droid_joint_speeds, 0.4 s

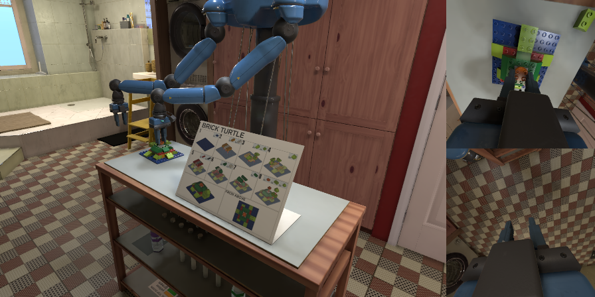R joints 45 37 57 0 -94 -130, 477 -619 97, -1 0 -100, 100 -8 -1, 35. L joints -45 41 48 2 -87 -48, 492 -208 90, 0 -4 -100, -100 6 0, 25. Torso joints 760. Base. Camera 1258 892 554, -70 -62 -36, -66 75 0

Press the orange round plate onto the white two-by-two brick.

[0.00, 0.00, 0.00, 0.00, 0.00, 0.00, 0.63, 0.02, -0.02, -0.01, 0.00, 0.03, -0.02, 0.86, 0.000, 0.000, 0.000, 0.000]
